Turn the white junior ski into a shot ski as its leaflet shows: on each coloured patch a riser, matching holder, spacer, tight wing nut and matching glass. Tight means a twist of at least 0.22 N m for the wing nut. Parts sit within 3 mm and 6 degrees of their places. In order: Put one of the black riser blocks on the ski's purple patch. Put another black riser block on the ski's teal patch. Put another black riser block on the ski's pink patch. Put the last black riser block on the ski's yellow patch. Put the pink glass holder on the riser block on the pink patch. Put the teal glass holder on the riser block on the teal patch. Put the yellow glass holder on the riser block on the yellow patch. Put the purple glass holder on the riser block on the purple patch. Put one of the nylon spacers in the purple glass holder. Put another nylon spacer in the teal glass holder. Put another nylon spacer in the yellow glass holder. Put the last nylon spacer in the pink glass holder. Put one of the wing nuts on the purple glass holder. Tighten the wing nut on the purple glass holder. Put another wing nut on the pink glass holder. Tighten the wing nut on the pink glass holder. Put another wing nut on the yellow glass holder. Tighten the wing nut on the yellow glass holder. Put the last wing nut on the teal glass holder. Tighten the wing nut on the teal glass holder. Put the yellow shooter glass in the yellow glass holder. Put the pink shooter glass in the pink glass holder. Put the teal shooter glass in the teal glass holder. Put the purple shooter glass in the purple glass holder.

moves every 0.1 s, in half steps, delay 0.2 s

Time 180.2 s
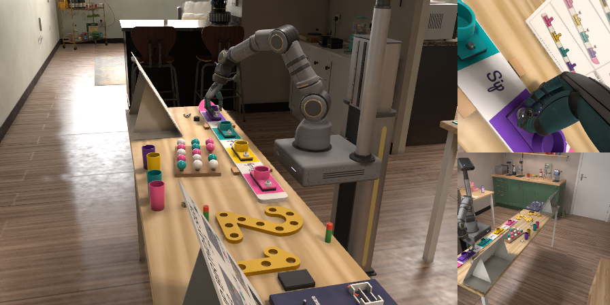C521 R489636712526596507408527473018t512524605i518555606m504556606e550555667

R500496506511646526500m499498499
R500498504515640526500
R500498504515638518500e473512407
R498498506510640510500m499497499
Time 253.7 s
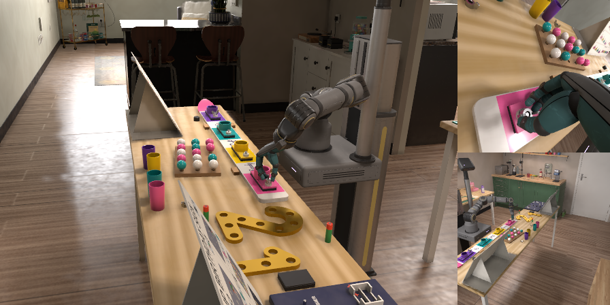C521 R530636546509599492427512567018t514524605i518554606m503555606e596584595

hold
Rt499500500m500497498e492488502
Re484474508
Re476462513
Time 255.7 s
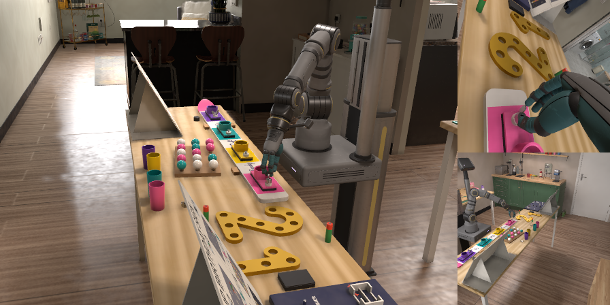C521 R532631546500600504455504411017t513524604i518554606m503555605e578550630

R500498500522358497500e442538440
R500498502524350503500
R498500504520346505500
R498506506516344508500
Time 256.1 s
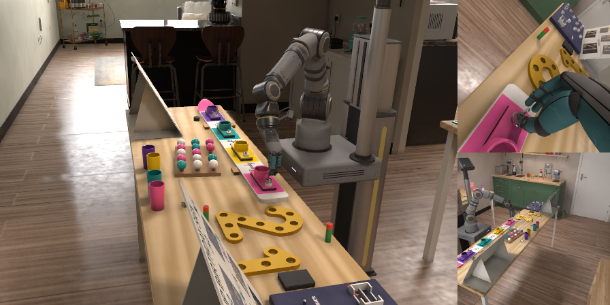C521 R532631547494599515524516404017t513524604i518554606m503555605e569553626

R496516508510362506500
R498532506506408504500
R498538504502470500500
R500530500500542498500
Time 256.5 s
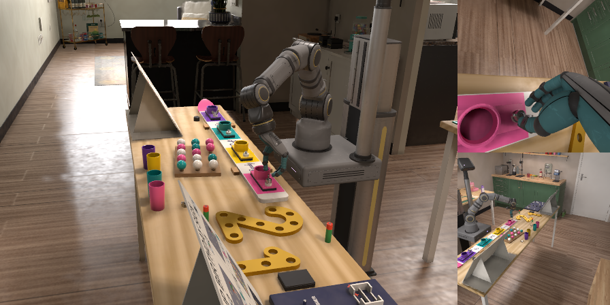C521 R531632547477597511586525455017t513524604i518554606m503555605e561561616

R500516498496596494500e525472523
R500504496490628490500e537458539
R498498498484638488500
R498498498480640489500
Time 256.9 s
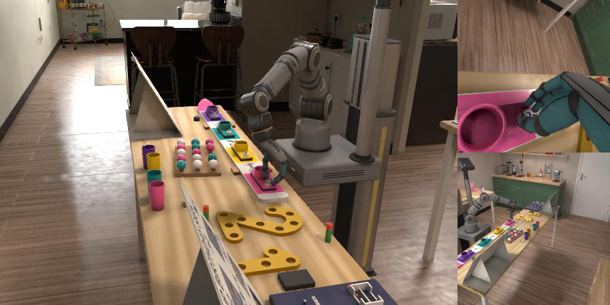C521 R531637547481597516575524438018t512524605i518554606m503555605e560562615

R498498500480624491500t502501500
R500498500486584494500e523472541
R500498502m500499500
Rt503502500e487494520
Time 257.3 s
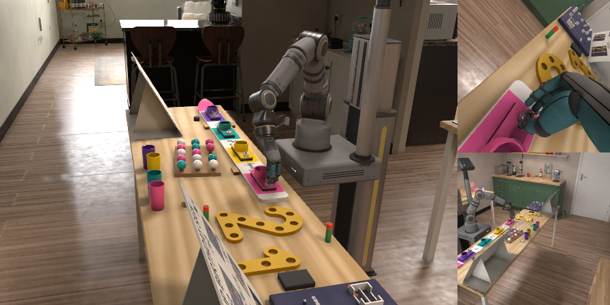C521 R532637547498599513514513402019t511523605i518554606m503555605e567555623

R500498500496514500500t502502500i500499500
R500498500492546502500t502506499i499496499
R500500500486582502500t502509498i499494498m500498499
R500500500486602504500t502510497i499494498m500497499
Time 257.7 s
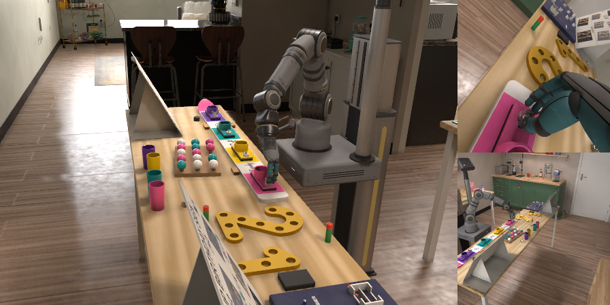C521 R532637547500599511500511401018t511524605i518554606m503555605e567553626

R500500498486606504500i500496499
R498500496490606504500t502505499i500498500
R496498494494616504500m500497499
R494496494498628504500e604542431
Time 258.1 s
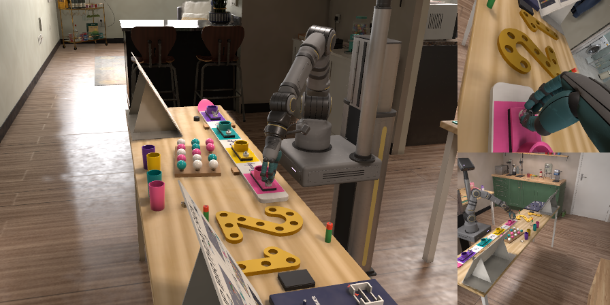C521 R532637546502600504449504414010t512529603i517549604m503555605e574551628

R492494494500634506500t502503500i500499500m500498500
R490494496500634506500t502501500i500501500
R490496498500628506500t502501500i500502501
R492498500500620504500t503501500i500503501m500499499
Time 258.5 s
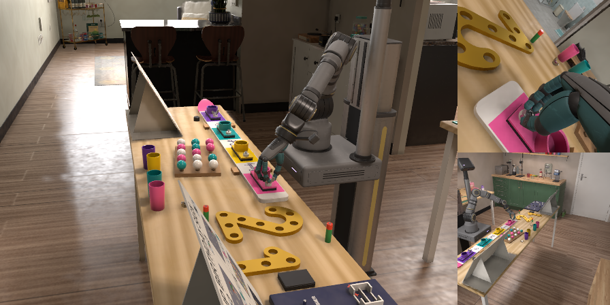C521 R531637545503600501406503467012t510527604i517548604m503555605e589556619

R492498502500612502500t504501500
R494498504502604502500
R494498506502594500500i500501500m499497499
R496498506502582500500t505503500
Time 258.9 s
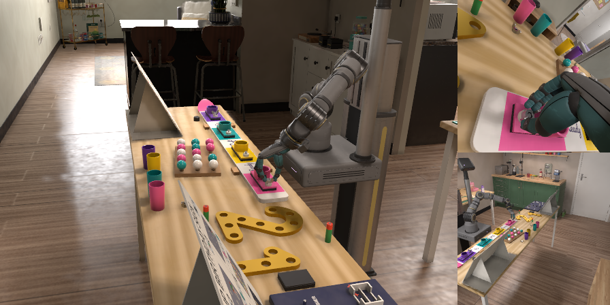C521 R530637545501600499405501532016t508524604i517551605m504556606e596568606

R498498506500568500500i500501500
R500498506500556500500t506503500
R500500506500536498500
R502500506502520498500t508503500
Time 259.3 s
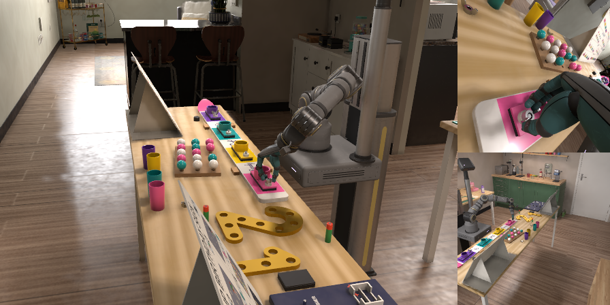C521 R529637545500600499429501570018t505524604i517552605m505556606e590578597

hold
hold
hold
R504492506500496498500
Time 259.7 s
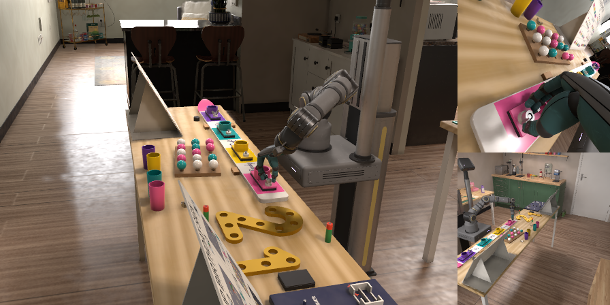C521 R529637545500600500438500578018t504523604i517552605m505556606e587581595

R504484504500490498500t509504500m499497499
R504476506500484498500t509503500i500501500
R502466506498484498500t508502500i500502500m498498499
R502462506492484492500t507501500m498498499
R500460506486486484500t507501500i500502500
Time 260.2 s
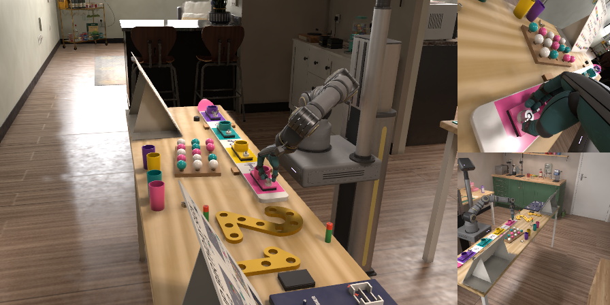C521 R529636545501600499434501575018t505523604i517552605m505557606e588580596

R502472506486490484500m499496498
Rm500499499
hold
hold
